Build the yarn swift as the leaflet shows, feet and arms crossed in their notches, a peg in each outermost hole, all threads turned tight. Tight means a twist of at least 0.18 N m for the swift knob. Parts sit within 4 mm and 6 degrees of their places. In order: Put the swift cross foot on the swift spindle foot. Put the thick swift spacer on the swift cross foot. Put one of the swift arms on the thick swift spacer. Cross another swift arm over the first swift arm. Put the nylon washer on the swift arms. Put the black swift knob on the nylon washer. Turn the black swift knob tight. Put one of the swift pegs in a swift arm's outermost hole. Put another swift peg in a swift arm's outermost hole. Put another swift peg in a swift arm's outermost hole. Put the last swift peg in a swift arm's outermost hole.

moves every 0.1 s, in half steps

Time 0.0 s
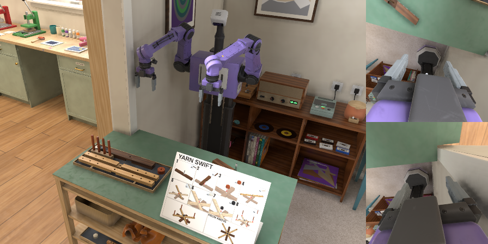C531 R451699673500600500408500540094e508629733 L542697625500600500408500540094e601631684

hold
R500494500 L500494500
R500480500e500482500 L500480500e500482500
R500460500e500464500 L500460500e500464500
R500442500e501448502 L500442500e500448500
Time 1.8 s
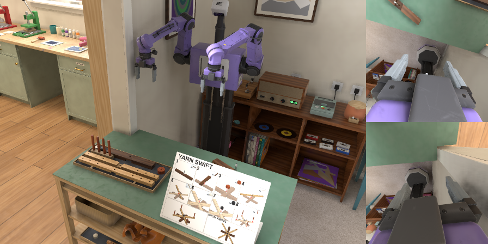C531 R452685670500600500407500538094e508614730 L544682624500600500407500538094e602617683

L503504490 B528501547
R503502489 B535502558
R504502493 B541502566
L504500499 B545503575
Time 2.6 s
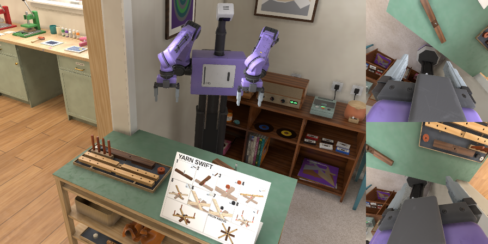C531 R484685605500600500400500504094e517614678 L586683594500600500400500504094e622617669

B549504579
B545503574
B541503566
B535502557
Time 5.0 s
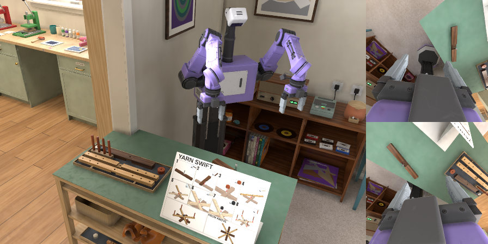C531 R535685556500600500405500469094e539614639 L635683580500600500405500469094e641617663

E358529
E361528
E380524
E413518
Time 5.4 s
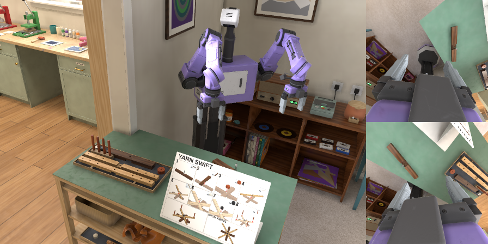C531 R535685556500600500405500469094e539614639 L635683580500600500405500469094e641617663

hold
hold
hold
hold
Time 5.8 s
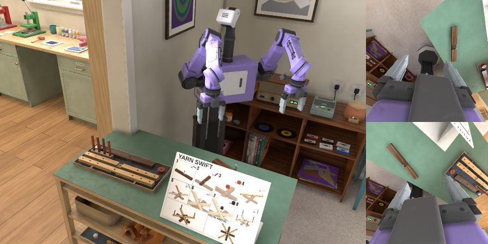C531 R535685556500600500405500469094e539614639 L635683580500600500405500469094e641617663

hold
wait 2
R498502489503482501500e474496486 L516506511500498500500
R497506476503462501500e460498471 L537514524500494500500
R495510458504432502500 L566524541500488500500
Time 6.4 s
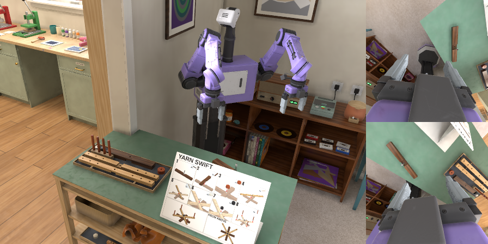C531 R535685555500600501407500462094e536614637 L637684581500600500405500468094e642616664

R491514444505410504500 L587532554500486500500
R491514434506394506500 L603538565500482500500
R489516431507388507500 L608540569500482500500
R490518428505386508500 L609540570500482500500
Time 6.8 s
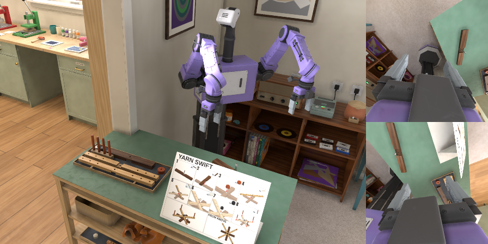C531 R534687547497600503433500425094e528618626 L649688589500600500408500461094e648614672

R487518428504386510500 L606540570500482500500
R487520428501386509500 L607540571502482499500
R488520425499386510500 L606540570502482499500e548502545
R489520424496386509500 L609540570502482499500
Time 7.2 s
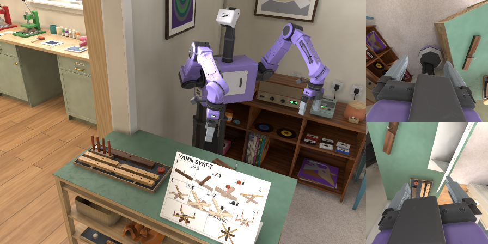C531 R531691534489599501499501400094e524624615 L669696602500600500413500451094e655613680

R491520423495386510500e487540458 L608540569500482500500
R492522424494386509500 L600538564500484500500
R492522424494386509500 L589534557500486500500
R494520431493394507500 L572526546502488499500
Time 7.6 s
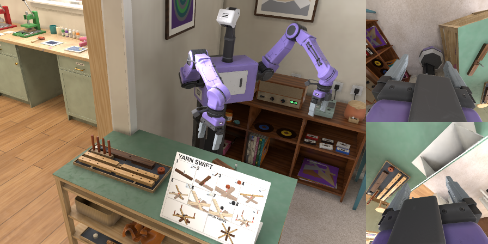C531 R530694523487599493552500415094e521631608 L684701612499600499417499444094e663614687

R494518435492404505500 L557520537502490499500
R494516447492422503500 L541514526501492497500
R498512456492438503500 L526510519
R499508469494456502500 L516506511
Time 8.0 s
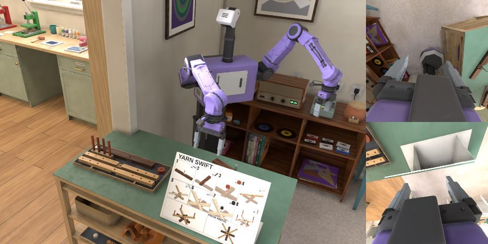C531 R529697512491598482590500455094e517637604 L693705618500600500421500439094e665615689

R500506481496470500500 L509502506500498500500
R500502488497482499500 L505500504
R501502494 L501500502
hold
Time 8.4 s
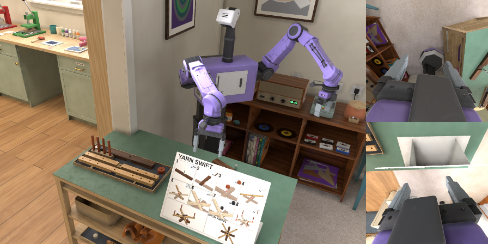C531 R529698509493598480595500468094e516638603 L694705619500600500421500438094e666615690

hold
hold
R490478504500504500464
R475462509502508499500
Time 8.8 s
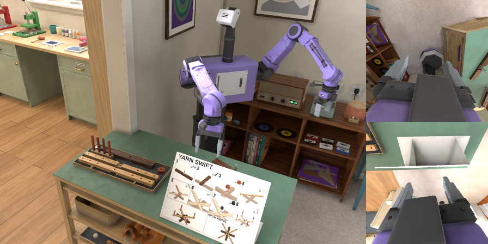C531 R529697509493598480595500469079e516638603 L694705619500600500421500438094e666615690

R437474524503524501500
R399506539504538500500
R369540551506550498500
R358556553507554496500
